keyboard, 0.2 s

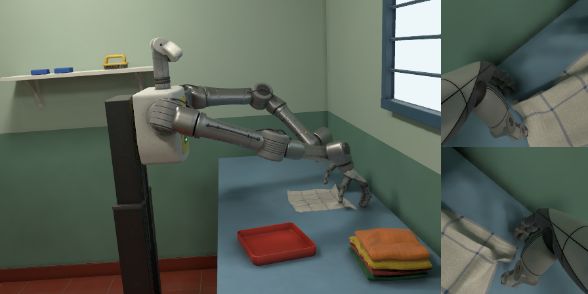R 496 650 1699, -25 97 -1, 97 25 4, 74, tips 11 6 134, 25 96 135, 7 96 135, -11 96 132. L 494 649 1936, -24 97 0, -97 -24 3, 73, tips 11 -6 134, 25 -95 136, 6 -96 135, -12 -96 131. Base. Camera 1482, -2 22 98, 100 7 0

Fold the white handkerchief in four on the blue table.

R> d1 r2 x1 L> d1 r2 x1
